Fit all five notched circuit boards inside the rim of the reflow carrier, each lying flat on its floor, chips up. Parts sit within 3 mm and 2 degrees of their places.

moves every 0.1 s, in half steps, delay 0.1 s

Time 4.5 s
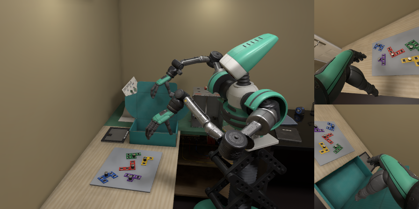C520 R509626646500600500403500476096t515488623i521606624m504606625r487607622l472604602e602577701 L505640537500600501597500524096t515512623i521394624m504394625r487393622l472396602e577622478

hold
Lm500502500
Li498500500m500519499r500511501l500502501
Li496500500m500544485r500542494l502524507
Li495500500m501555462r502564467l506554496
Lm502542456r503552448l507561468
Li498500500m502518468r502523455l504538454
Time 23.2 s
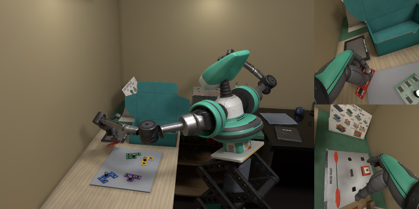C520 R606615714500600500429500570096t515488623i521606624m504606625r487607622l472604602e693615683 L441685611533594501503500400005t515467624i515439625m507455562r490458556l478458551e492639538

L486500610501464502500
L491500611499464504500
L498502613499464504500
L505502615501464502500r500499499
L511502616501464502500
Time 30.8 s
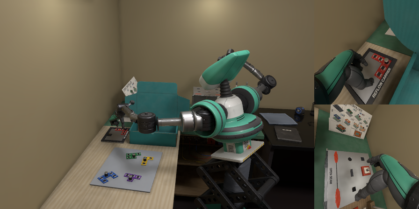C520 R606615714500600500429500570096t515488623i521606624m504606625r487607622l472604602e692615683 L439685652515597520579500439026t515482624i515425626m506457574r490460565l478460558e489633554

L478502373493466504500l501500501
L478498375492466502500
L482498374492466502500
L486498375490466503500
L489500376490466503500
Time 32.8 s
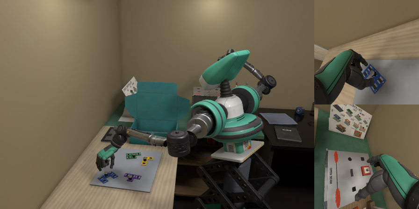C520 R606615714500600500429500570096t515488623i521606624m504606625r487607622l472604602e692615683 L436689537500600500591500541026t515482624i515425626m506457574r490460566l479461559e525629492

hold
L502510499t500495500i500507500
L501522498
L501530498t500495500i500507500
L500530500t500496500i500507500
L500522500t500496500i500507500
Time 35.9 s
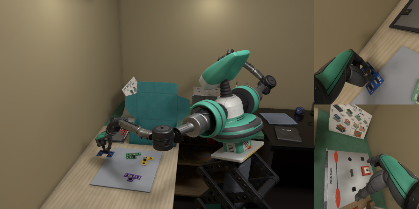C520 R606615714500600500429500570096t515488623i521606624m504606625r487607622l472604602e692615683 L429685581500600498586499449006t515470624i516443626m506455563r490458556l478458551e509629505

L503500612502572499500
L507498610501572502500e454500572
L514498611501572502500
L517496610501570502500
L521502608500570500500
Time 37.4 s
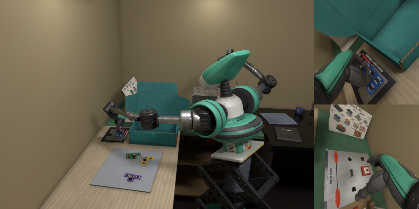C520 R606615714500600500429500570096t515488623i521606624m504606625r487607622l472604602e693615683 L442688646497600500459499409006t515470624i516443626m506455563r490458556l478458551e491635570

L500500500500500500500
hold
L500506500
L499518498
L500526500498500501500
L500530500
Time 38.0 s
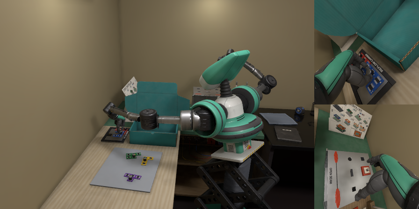C520 R607615714500600500429500570096t515488623i521606624m504606625r487607622l472604602e693615683 L442690646497600500459499409006t515470624i516443626m506455563r490458556l478458551e491636571

L500524500
L500518500
L502510499
L504506499
L504502499
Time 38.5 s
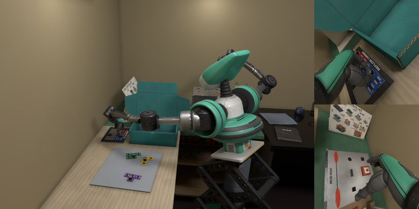C520 R606615714500600500429500570096t515488623i521606624m504606625r487607622l472604602e693615683 L442696646497600499459498409006t515470624i516443626m506455563r490458556l478458551e492638572

hold
hold
L499500498
hold
hold
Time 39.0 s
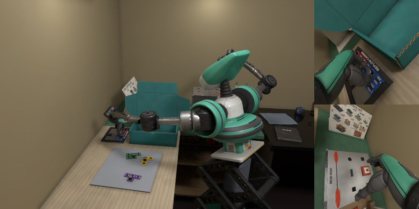C520 R606615714500600500429500570096t515488623i521606624m504606625r487607622l472604602e693615683 L442697646497600499459498409006t515470624i516443626m506455563r490458556l478458551e492639571

hold
L500498500t501494499i501506498
Lt500501500i500501500
L502496499i500499500
Lt500501500i500498500
Lt500501500i500498500
L500494500t500502500i499497500
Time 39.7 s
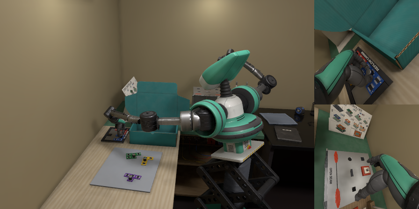C520 R606615714500600500429500570096t515488623i521606624m504606625r487607622l472604602e693615683 L442696646497600499459498409009t515472625i516441626m506455563r490458556l478458551e492638571

L500478500t500508499i499489499m500500502r500500503l500501503
L499462498t500512500i499485499m500501507r500501504
L495456483i500487499m500500505r500503505l501502506
L491460463500504500500t500504500m500500503r500501506
L486468429500510500500t500499500m500500505l500500503
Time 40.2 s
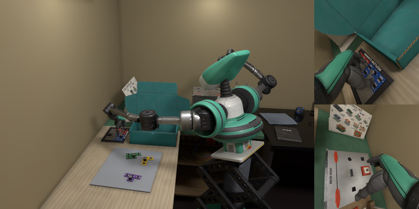C520 R607615714500600500429500570096t515488623i521606624m504606625r487607622l472604602e693615683 L442689644497600499459498409028t515484625i515426625m506456568r490460561l478460556e491636569

L483478401499516498500r500499503l500500502e494488437
L487490385501518498500m500501505r500500502l500500502e495490424
L495496385501518498500m500500502
L505500390499518498500
L516498397499518498500
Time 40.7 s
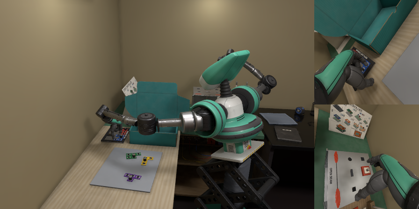C520 R606615714500600500429500570096t515488623i521606624m504606625r487607622l472604602e693615683 L439685618498600500446498416027t515482624i515425625m506457574r490460565l478461559e490634552

L527498407499518498500
L536500410499518498500
L547500418499518498500
L557500423499518498500
L569500430499518498500
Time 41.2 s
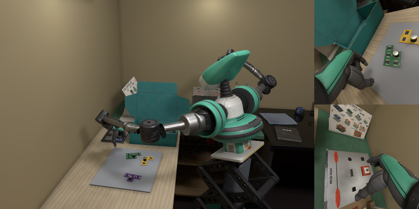C520 R606615714500600500429500570096t515488623i521606624m504606625r487607622l472604602e693615683 L447685595498600500433499425027t515482624i515425625m506456574r490460566l478460559e494634530

L577500436499518498500
L588500443499520498500
L598504451499520496500
L606508457499518496500
L608510464501516496500
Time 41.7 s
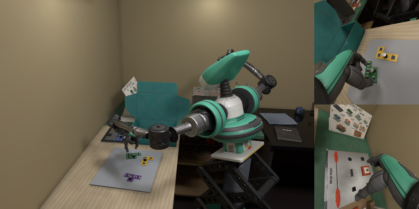C520 R606615714500600500429500570096t515488623i521606624m504606625r487607622l472604602e693615683 L469686579499600500422499438027t515482624i515425625m506456574r490460566l478460559e505630510

L586514475501512498500
L556516486499508498500
L527512494e509502489
Le503508497
L501500502
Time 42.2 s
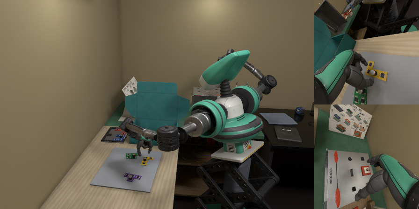C520 R607615714500600500429500570096t515488623i521606624m504606625r487607622l472604602e693615683 L485689574499600500417499444027t515482624i515425625m506456574r490460566l478460559e514627500

hold
L500500500t500497500i500502500
L500510500t500495500i500504500
L500522500t500495500
L500530500t500495500i500504500
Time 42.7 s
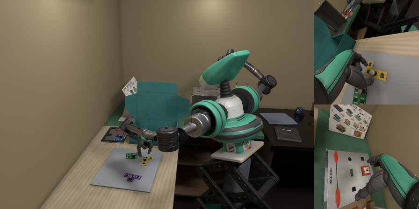C520 R607615714500600500429500570096t515488623i521606624m504606625r487607622l472604602e692615683 L485690574500600500417500444022t515479625i515427625m506456574r490460566l478460559e514628500

L500530500t500495500i500504500
L502524499t500496500i500504500
L502514499t500495500i500504500
L500506500t500495500i500504500
L500502500t500495500i500504500
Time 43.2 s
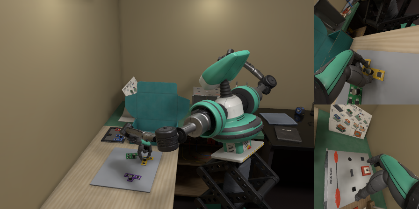C520 R606615714500600500429500570096t515488623i521606624m504606625r487607622l472604602e692615683 L485696574500600500417500444013t515472625i515433625m506456574r490460566l478460559e513628501

Lt500496500i500504500
Lt500495500i500504500
Lt500495500i500504500
Lt500499500i500501500
Lt500496498i500505498
Lt501492497i501509497m500500497r500500498l501500498
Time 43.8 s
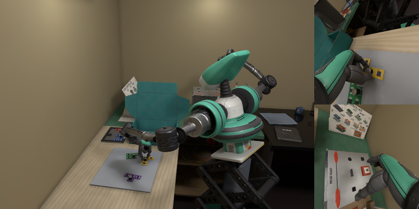C520 R607615714500600500429500570096t515488623i521606624m504606625r487607622l472604602e692615683 L485697574500600500417500444005t515467625i515437626m506456574r490460566l478460559e513628501

Lt501488496i502511497r500500497
Lm500500497l501500497
L500494500m500500497r500500497
L500474500i501510497m500500497r500500497l500500498
L498452501m500500497l500500498
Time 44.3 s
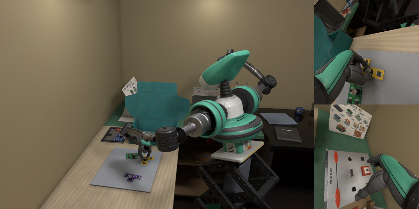C520 R606615714500600500429500570096t515488623i521606624m504606625r487607622l472604602e692615683 L485696574500600500417500444004t515466624i516438625m507456571r491460562l479460556e513628501

L485450506500494500500m500500497r499500497l500500498
L463460515500486500500
L430474531499474498500m500500497r500499497l500499498
L401482546500464500500
L390492557500458500500m500500497r500499498l500499498
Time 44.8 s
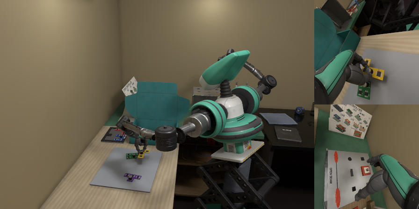C520 R607615714500600500429500570096t515488623i521606624m504606625r487607622l472604602e693615683 L478686577500600500423500436004t515466624i515438625m507456566r490460559l479460553e511628503

L392496565500454500500
L400500571501454502500e455510565
L407500575501454502500m500499499r500499499l500499499e461506566
L415498579501454502500e465504566
L425502585499454502500
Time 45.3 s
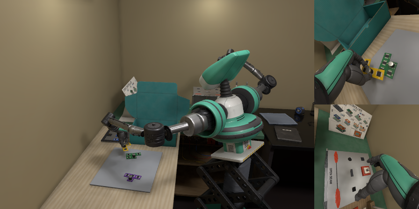C520 R606615714500600500429500570096t515488623i521606624m504606625r487607622l472604602e693615683 L451685594501600500453501412004t515466624i515438625m507456563r490459557l478459551e498632520

L433500591499454504500r499498500
L440500595501452504500
L448500601501452502500
L456500607501454502500
L466500612501454502500e488492579
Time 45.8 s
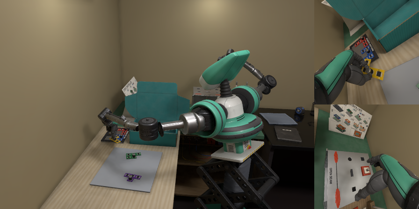C520 R606615714500600500429500570096t515488623i521606624m504606625r487607622l472604602e692615683 L435685618501600500493500400005t515466624i515438625m507455563r490457556l478458551e491634539

L474500616499454504500
L483500620499454504500
L490504624501454502500
L500506627501454502500
L505510624501456502500
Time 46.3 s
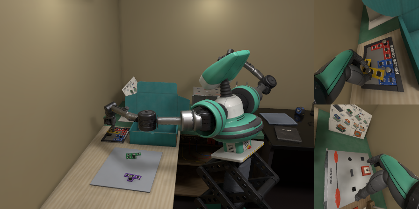C520 R607615714500600500429500570096t515488623i521606624m504606625r487607622l472604602e692615683 L429685648501600500533499405005t515466624i515438625m507455563r490457556l478458551e490632562

L507512596501466504500
L506512563501480504500
L505508530499490504500
hold
L500500500
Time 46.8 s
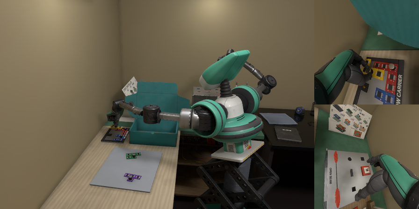C520 R607615714500600500429500570096t515488623i521606624m504606625r487607622l472604602e692615683 L430688669500600500555500417005t515466624i515438625m507455563r490457556l478458551e495633582

hold
L499502498502500499500
L499512498505500503500
L499524496507500504500e491504478
L501530496e496506485
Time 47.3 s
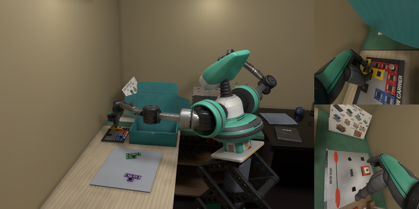C520 R607615714500600500429500570096t515488623i521606624m504606625r487607622l472604602e692615683 L430689669499600501555502417005t515466624i515438625m507455563r490457556l478458551e494633581

L499528496502500501500
L500520500
L501516502
L501506504
L501502504
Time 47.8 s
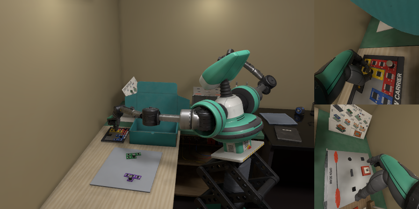C520 R606615714500600500429500570096t515488623i521606624m504606625r487607622l472604602e692615683 L430696668498600504555505417005t515466624i515438625m507455563r490457556l478458551e494635579

L501502502
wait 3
Lt501495499i501505499
L500498500t500501500i500501500
Li500499500
L500498500t500502500i500498500
Lt500502500i500498500
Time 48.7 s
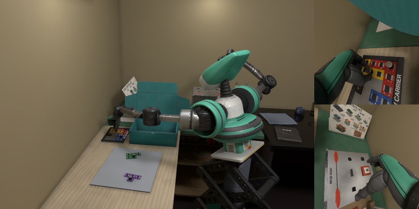C520 R606615714500600500429500570096t515488623i521606624m504606625r487607622l472604602e692615683 L430696669497600504555505417007t515468624i515436626m507455563r490457556l478458551e494636580

L499494498t500502500i500497500
L499478498t500509500i500492500m500501504r500502503l500501503
L501460498t500512500i500490500m500501506r500501503
L502454485m500500506r500502506l501502506
L502458464t500506500m499500506l501501503
L500468429m499500505r500500504l500500503
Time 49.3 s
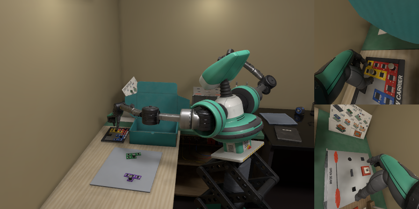C520 R607615714500600500429500570096t515488623i521606624m504606625r487607622l472604602e692615683 L430690668497600504555505417023t515479624i515426626m507456568r490458560l478460554e493633577

L504478399m500501504r500500502l500500502
L507490381499498498500r500500502e490480374
L512496376
L514498377498500499500m500500501r500500502l501500501
L516500377r500501501
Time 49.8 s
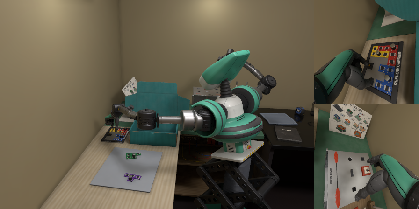C520 R606615714500600500429500570096t515488623i521606624m504606625r487607622l472604602e692615683 L431685643497600504556505417026t515482624i515425626m507457574r490459564l478460558e490628549

L518500378r500501501
L520500377499500496500l500501501
L525500380
L528500381
L530500381498502499500
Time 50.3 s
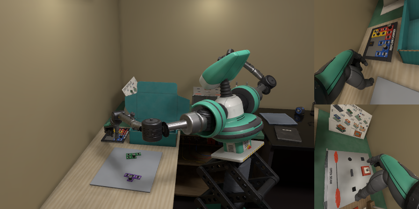C520 R606615714500600500429500570096t515488623i521606624m504606625r487607622l472604602e692615683 L436685612498600503556504417026t515482624i515425626m506457574r490460566l478461559e498629521

L534500382
L536500381e573508420
L539500382499500496500e576512426
L541500384e582514432
L544498385498500499500e588514439
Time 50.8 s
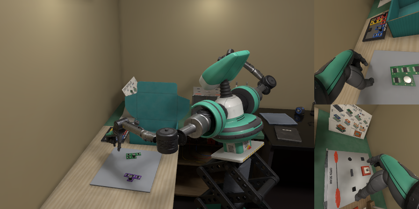C520 R606615714500600500429500570096t515488623i521606624m504606625r487607622l472604602e692615684 L445685582498600502556503417026t515482624i515425626m506457574r490460566l478461560e515631499

L548498386498500499500
L550500387
L553504389
L553506389e599514469
L556508392e596516478
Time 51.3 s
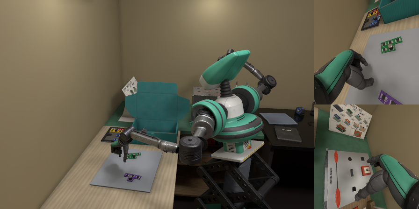C520 R607615714500600500429500570096t515488623i521606624m504606625r487607622l472604602e692615683 L457685553499600501556502417026t515482624i515425626m506457574r490460566l478461560e540633485

L556510400499500496500e586516487
L544516423497500497500
L526516453
L510510478
hold
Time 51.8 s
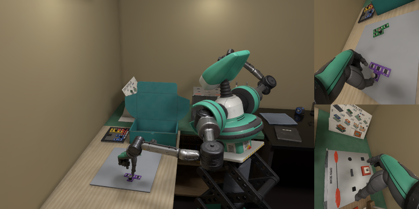C520 R607615714500600500429500570096t515488623i521606624m504606625r487607622l472604602e692615684 L469688531500600500556500417026t515482624i515425626m506457574r490460566l478461560e559637482

hold
L500500500
L500502500t500497500i499503500
L498510501t500495500i499505500
L496520499t500495500i500506500
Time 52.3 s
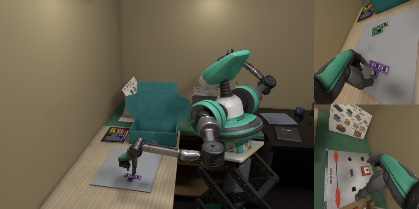C520 R607615714500600500429500570096t515488623i521606624m504606625r487607622l472604602e692615684 L469689530500600500556500417024t515480624i515426626m506457574r490460566l478461560e559637482

L496528499t500495500i500506500
L498530499t500496500i500506500
L500522500t500496500i500506500
L500514500t500496500i500506500
Lt500495500i501506500
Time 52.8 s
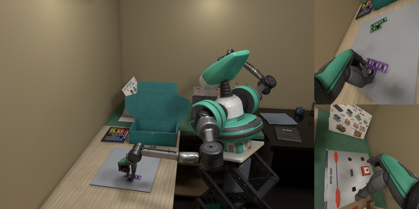C520 R606615714500600500429500570096t515488623i521606624m504606625r487607622l472604602e692615684 L468696530500600500556500417013t515474624i515435626m506457574r490460566l478461560e558638482

L500502500t500495500i501506500
Lt500495500i501507500
Lt500499500i500502500
Lt501495499i501506498m500500499
Lt501491497i502510496m500500497r500500497l501499498
